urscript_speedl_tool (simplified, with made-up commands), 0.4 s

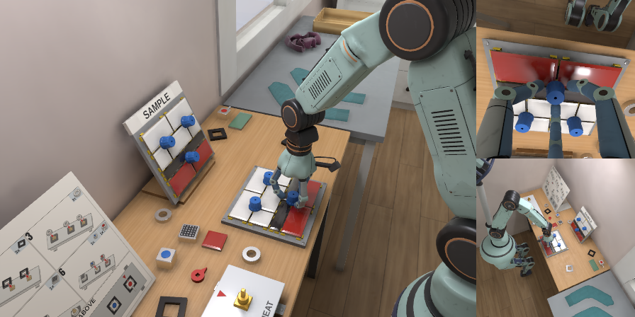R 140 686 737, 0 100 0, -71 0 -71, 42, tips 0 -30 147, 25 15 146, -25 15 147. Base. Camera 732, 0 61 79, 100 1 0

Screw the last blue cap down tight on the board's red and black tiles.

speedl(in_tool([0.000, 0.000, -0.001, 0.00, 0.01, -2.04]), a=5)
rq_move(196)
set_thumb([0.000, 0.016, 0.000])
set_index([-0.012, -0.006, 0.000])
set_middle([0.012, -0.007, 0.000])
set_base([0.000, 0.000, 0.000])
